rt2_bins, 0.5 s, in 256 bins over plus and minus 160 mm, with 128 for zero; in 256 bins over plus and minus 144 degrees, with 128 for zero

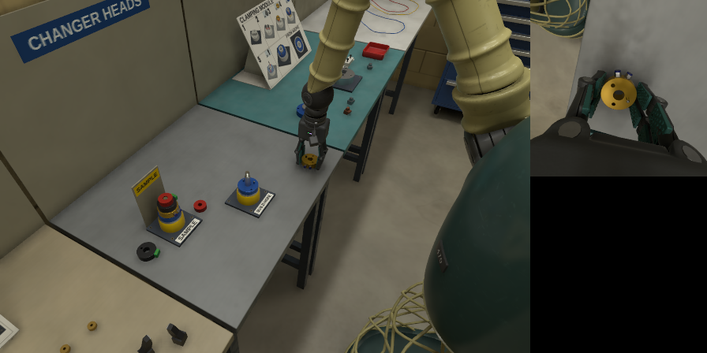R 464 -424 24, 0 0 -100, 97 -26 0, 51. Camera 481 426 755, 11 -71 -70, -99 -15 0

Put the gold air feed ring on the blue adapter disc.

0 164 166 173 128 128 148 167
